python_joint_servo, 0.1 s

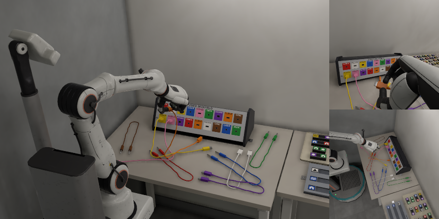R joints 10 -19 129 -13 33 31, 549 -48 254, 21 29 -93, 78 -63 -2, 5, tips 25 47 155, 25 83 157, 9 64 89, -15 61 79, -31 60 72. Torso joints 442. Base. Camera -919 -698 1178, 79 36 -50, 38 -92 -7
arm.servo_j([0.168, -0.324, 2.254, -0.229, 0.579, 0.546])
arm.gripper.move(0.005)
arm.move_thumb(0.025, 0.047, 0.155)
arm.move_index(0.025, 0.083, 0.157)
arm.move_middle(0.009, 0.064, 0.089)
arm.move_ring(-0.015, 0.061, 0.079)
arm.move_little(-0.031, 0.060, 0.072)
torso.move(0.442)
base.move(0.000, 0.000, 0.000)

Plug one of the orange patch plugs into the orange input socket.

arm.servo_j([0.247, -0.353, 2.223, 0.001, 0.676, 0.141])
arm.gripper.move(0.000)
arm.move_thumb(0.026, 0.064, 0.147)
arm.move_index(0.029, 0.066, 0.148)
arm.move_ring(-0.015, 0.062, 0.079)
